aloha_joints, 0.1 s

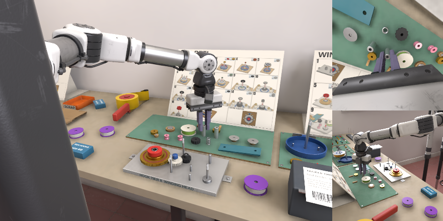R joints -19 93 106 81 84 75 92, 794 -199 36, 0 0 -100, -47 88 0, 14. Torso joints 646. Base. Camera 44 -266 411, 89 24 -38, 24 -97 -5
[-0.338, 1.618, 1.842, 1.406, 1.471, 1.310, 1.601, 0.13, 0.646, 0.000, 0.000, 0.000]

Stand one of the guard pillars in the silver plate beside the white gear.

[-0.339, 1.623, 1.839, 1.408, 1.468, 1.314, 1.601, 0.00, 0.646, 0.000, 0.000, 0.000]
